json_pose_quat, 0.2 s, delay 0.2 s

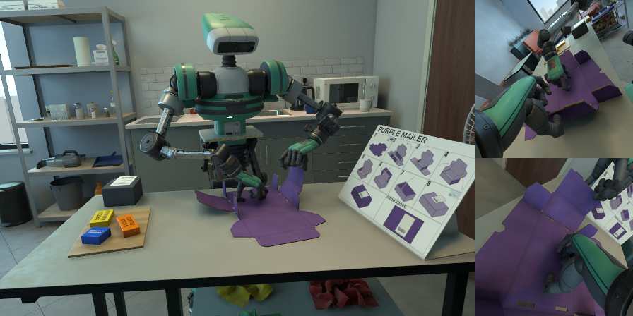R 406 -32 -1, 0 0 -100, 18 98 0, 30, tips 16 16 107, 16 78 107, 6 43 74, -10 40 66, -21 39 60. L 416 125 102, 4 -28 -96, -15 95 -28, 30, tips 16 -16 107, 16 -78 107, 7 -43 74, -10 -40 66, -21 -39 60. Base. Camera 1439 -339 456, -94 24 -25, 26 97 -5
{"right": {"position": [0.406, -0.032, -0.001], "rotation": [0.002, -0.092, -0.996, 0.001], "gripper": 0.030, "thumb": [0.016, 0.016, 0.107], "index": [0.016, 0.078, 0.107], "middle": [0.006, 0.043, 0.074], "ring": [-0.010, 0.040, 0.066], "little": [-0.021, 0.039, 0.060]}, "left": {"position": [0.416, 0.125, 0.102], "rotation": [0.009, -0.078, 0.987, -0.140], "gripper": 0.030, "thumb": [0.016, -0.016, 0.107], "index": [0.016, -0.078, 0.107], "middle": [0.007, -0.043, 0.074], "ring": [-0.010, -0.040, 0.066], "little": [-0.021, -0.039, 0.060]}, "base": [0.000, 0.000, 0.000]}

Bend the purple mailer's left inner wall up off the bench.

{"right": {"position": [0.405, -0.034, -0.014], "rotation": [0.008, -0.094, -0.996, 0.006], "gripper": 0.036, "thumb": [0.017, 0.013, 0.108], "index": [0.014, 0.087, 0.110], "middle": [0.006, 0.043, 0.075], "little": [-0.022, 0.039, 0.059]}, "left": {"position": [0.419, 0.166, 0.097], "rotation": [0.012, -0.080, 0.980, -0.182], "gripper": 0.029, "thumb": [0.016, -0.016, 0.106], "little": [-0.021, -0.039, 0.059]}}
